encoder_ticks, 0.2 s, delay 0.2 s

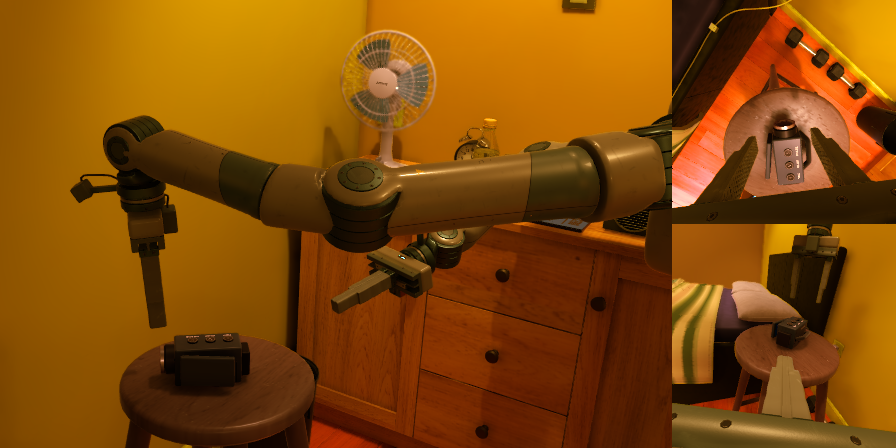R joints 72 -8 -109 81 -32 -11 -71, 508 417 715, 12 96 -26, 99 -12 0, 0. L joints 72 60 -50 43 -109 102 -140, 599 729 763, -2 -9 -100, 87 -48 3, 78. Torso joints 519. Camera -345 1292 1256, 67 -67 -31, -69 -72 5
2871,1961,811,2973,1689,1918,1239,0,2867,2731,1480,2541,803,3213,454,78,519

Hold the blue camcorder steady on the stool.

2871,1961,811,2974,1689,1917,1239,0,2854,2735,1469,2571,790,3198,448,78,519
